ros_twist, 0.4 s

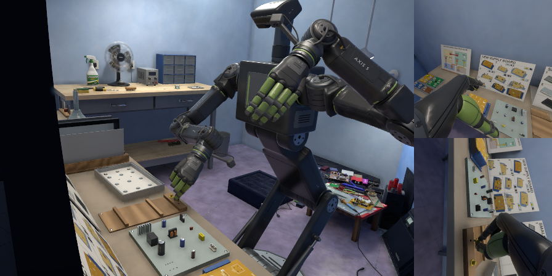R 466 40 44, 40 -31 -86, 69 72 6, 0, tips 16 34 125, 17 52 126, 7 45 65, -10 42 57, -22 41 52. L 438 329 387, 36 -42 -83, -76 -65 1, 96, tips 15 12 123, 21 -106 124, 4 -106 125, -13 -107 122, -28 -104 102. Base. Camera 919 828 513, -55 -78 -29, -82 56 5

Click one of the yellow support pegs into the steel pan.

right_twist: {linear: {x: -0.005, y: 0.004, z: -0.012}, angular: {x: 0.00, y: 0.00, z: 0.00}}
right_gripper: {position: 0.000}
right_thumb: {thumb_x: 0.000, thumb_y: 0.000, thumb_z: 0.000}
right_index: {index_x: 0.000, index_y: 0.000, index_z: 0.000}
right_middle: {middle_x: 0.000, middle_y: 0.000, middle_z: 0.000}
right_ring: {ring_x: 0.000, ring_y: 0.000, ring_z: 0.000}
right_little: {little_x: 0.000, little_y: 0.000, little_z: 0.000}
left_twist: {linear: {x: 0.000, y: 0.000, z: 0.000}, angular: {x: 0.00, y: 0.00, z: 0.00}}
left_gripper: {position: 0.096}
left_thumb: {thumb_x: 0.000, thumb_y: 0.000, thumb_z: 0.000}
left_index: {index_x: 0.000, index_y: 0.000, index_z: 0.000}
left_middle: {middle_x: 0.000, middle_y: 0.000, middle_z: 0.000}
left_ring: {ring_x: 0.000, ring_y: 0.000, ring_z: 0.000}
left_little: {little_x: 0.000, little_y: 0.000, little_z: 0.000}
cmd_vel: {linear: {x: 0.000, y: 0.000}, angular: {z: 0.000}}
